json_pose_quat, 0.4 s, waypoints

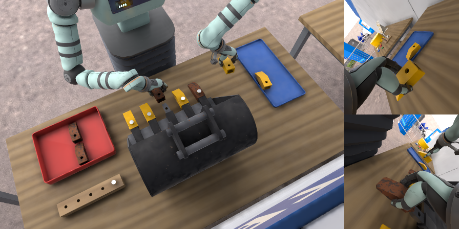R 318 -42 77, 1 0 -100, 0 100 0, 33, tips 13 16 104, 20 61 105, 5 61 105. L 354 288 122, 1 0 -100, -19 -98 0, 33, tips 13 -15 105, 17 -60 105, 3 -61 106. Base. Camera 895 -206 1051, -41 16 -90, 44 90 -4
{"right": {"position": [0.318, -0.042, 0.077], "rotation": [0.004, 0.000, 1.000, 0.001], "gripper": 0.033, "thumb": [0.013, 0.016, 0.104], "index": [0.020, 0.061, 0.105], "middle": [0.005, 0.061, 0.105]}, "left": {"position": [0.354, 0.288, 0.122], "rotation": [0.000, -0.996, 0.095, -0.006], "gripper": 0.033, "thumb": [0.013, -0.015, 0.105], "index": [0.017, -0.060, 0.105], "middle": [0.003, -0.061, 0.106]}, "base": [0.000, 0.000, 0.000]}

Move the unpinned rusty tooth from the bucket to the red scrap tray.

{"right": {"position": [0.313, -0.109, 0.115], "rotation": [0.002, -0.002, 1.000, 0.001], "gripper": 0.018, "thumb": [0.015, 0.036, 0.099], "index": [0.019, 0.051, 0.103], "middle": [0.005, 0.052, 0.102]}, "left": {"position": [0.334, 0.171, 0.128], "rotation": [0.002, -0.998, 0.060, 0.000], "gripper": 0.018, "thumb": [0.015, -0.037, 0.099], "index": [0.017, -0.046, 0.102], "middle": [0.003, -0.053, 0.103]}}
